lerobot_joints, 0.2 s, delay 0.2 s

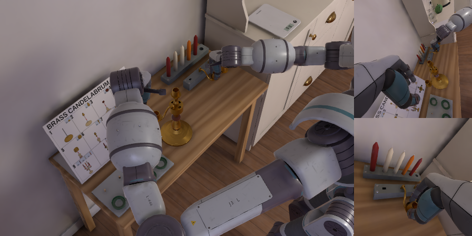R joints 44 35 -51 98 9 -88 83, 697 -225 80, 3 -1 -100, 79 -61 2, 19, tips 21 38 153, 30 77 154, 6 78 154. L joints 67 69 -49 113 90 -66 -12, 615 300 411, 0 -1 -100, -64 77 0, 37, tips 21 -29 153, 30 -86 154, 6 -87 154. Torso joints 549. Base. Camera -68 888 1485, 41 -45 -79, -75 -67 -1
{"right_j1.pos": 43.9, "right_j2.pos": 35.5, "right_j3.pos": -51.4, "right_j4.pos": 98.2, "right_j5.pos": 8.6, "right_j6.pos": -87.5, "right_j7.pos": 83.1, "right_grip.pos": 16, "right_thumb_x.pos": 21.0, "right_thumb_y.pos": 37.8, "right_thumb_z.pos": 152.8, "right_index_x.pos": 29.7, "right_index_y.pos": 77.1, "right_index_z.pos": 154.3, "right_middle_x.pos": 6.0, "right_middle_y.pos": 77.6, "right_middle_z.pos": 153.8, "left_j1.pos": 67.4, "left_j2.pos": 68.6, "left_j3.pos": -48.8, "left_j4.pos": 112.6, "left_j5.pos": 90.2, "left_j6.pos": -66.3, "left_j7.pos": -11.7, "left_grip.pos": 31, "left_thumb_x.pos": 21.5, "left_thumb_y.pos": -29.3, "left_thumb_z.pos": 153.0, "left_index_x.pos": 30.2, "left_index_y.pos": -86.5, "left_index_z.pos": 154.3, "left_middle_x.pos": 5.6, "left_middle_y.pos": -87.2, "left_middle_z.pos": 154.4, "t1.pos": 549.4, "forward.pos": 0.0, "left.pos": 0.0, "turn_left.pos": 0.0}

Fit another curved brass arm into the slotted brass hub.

{"right_j1.pos": 46.1, "right_j2.pos": 36.0, "right_j3.pos": -50.0, "right_j4.pos": 99.6, "right_j5.pos": 12.8, "right_j6.pos": -91.0, "right_j7.pos": 80.8, "right_grip.pos": 3, "right_thumb_x.pos": 23.7, "right_thumb_y.pos": 57.9, "right_thumb_z.pos": 146.8, "right_index_x.pos": 29.8, "right_index_y.pos": 63.1, "right_index_z.pos": 150.3, "right_middle_x.pos": 6.0, "right_middle_y.pos": 70.7, "right_middle_z.pos": 151.8, "left_j1.pos": 67.4, "left_j2.pos": 68.6, "left_j3.pos": -48.8, "left_j4.pos": 112.6, "left_j5.pos": 90.3, "left_j6.pos": -66.4, "left_j7.pos": -11.7, "left_grip.pos": 31, "left_thumb_x.pos": 21.4, "left_thumb_y.pos": -29.5, "left_thumb_z.pos": 153.0, "left_index_x.pos": 30.2, "left_index_y.pos": -86.5, "left_index_z.pos": 154.3, "left_middle_x.pos": 5.6, "left_middle_y.pos": -88.0, "left_middle_z.pos": 154.5, "t1.pos": 549.5, "forward.pos": 0.0, "left.pos": -0.1, "turn_left.pos": 0.0}
